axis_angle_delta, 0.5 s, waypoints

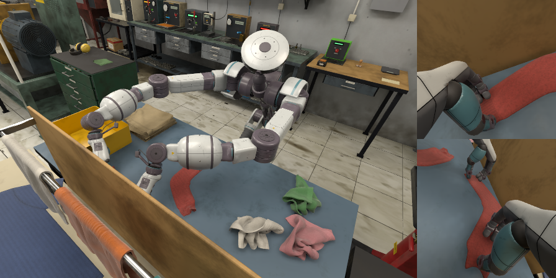R 986 -352 23, 3 3 -100, 54 84 4, 43, tips 21 27 153, 30 90 154, 6 90 154. L 1012 -51 21, 2 1 -100, -94 -33 -3, 37, tips 21 -29 153, 30 -87 154, 6 -87 154. Base. Camera 1312 462 825, -65 -45 -61, -60 80 5

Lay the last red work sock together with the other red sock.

right position: 0.1 0.1 -0.3; gripper: 3.0; thumb: 0.1 1.2 -0.2; index: 0.0 -0.7 -0.2; middle: 0.0 -0.4 -0.1
left position: 0.0 0.0 -0.3; gripper: 2.4; thumb: 0.1 -1.2 -0.2; index: 0.0 0.6 -0.2; middle: 0.0 0.4 -0.1
base: 0.0 0.0 0.0
